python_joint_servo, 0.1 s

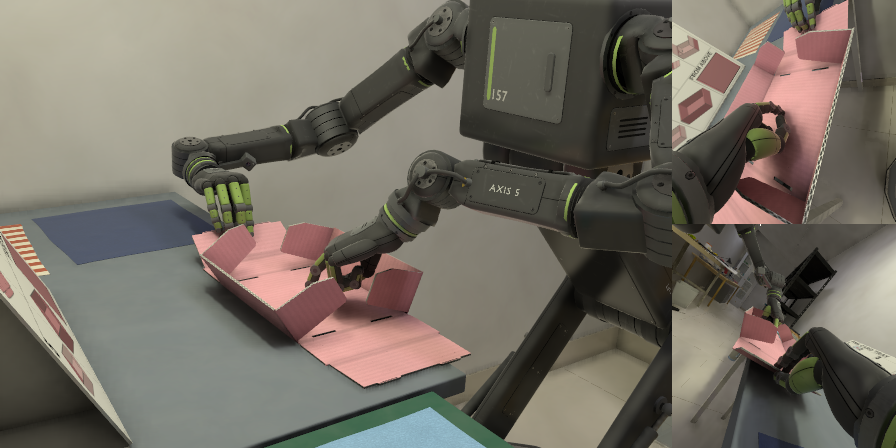R joints 27 44 -22 67 126 -88 -94, 448 -250 37, 3 65 -76, 2 76 65, 0, tips 15 36 124, 22 50 126, 4 51 125, -13 50 123, -27 49 109. L joints 60 37 -85 115 40 -56 39, 420 25 8, 1 -3 -100, -70 71 -3, 0, tips 33 -78 94, 29 -110 120, 5 -40 64, -10 -37 58, -22 -38 55. Torso joints 372. Base. Camera 981 828 438, -53 -79 -31, -84 54 3
right.servo_j([0.476, 0.775, -0.390, 1.177, 2.206, -1.532, -1.644])
right.gripper.move(0.000)
right.move_thumb(0.015, 0.036, 0.124)
right.move_index(0.022, 0.050, 0.126)
right.move_middle(0.004, 0.051, 0.125)
right.move_ring(-0.013, 0.050, 0.123)
right.move_little(-0.027, 0.049, 0.109)
left.servo_j([1.047, 0.654, -1.479, 2.005, 0.697, -0.969, 0.688])
left.gripper.move(0.000)
left.move_thumb(0.033, -0.078, 0.094)
left.move_index(0.029, -0.110, 0.120)
left.move_middle(0.005, -0.040, 0.064)
left.move_ring(-0.010, -0.037, 0.058)
left.move_little(-0.022, -0.038, 0.055)
torso.move(0.372)
base.move(0.000, 0.000, 0.000)

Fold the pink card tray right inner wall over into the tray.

right.servo_j([0.477, 0.775, -0.391, 1.176, 2.206, -1.532, -1.641])
right.move_thumb(0.017, 0.051, 0.120)
right.move_index(0.021, 0.041, 0.123)
right.move_middle(0.005, 0.048, 0.124)
right.move_ring(-0.012, 0.045, 0.121)
left.servo_j([1.051, 0.644, -1.489, 1.992, 0.713, -0.990, 0.682])
left.move_thumb(0.034, -0.079, 0.095)
left.move_index(0.028, -0.103, 0.123)
left.move_ring(-0.010, -0.038, 0.058)
left.move_little(-0.021, -0.038, 0.055)
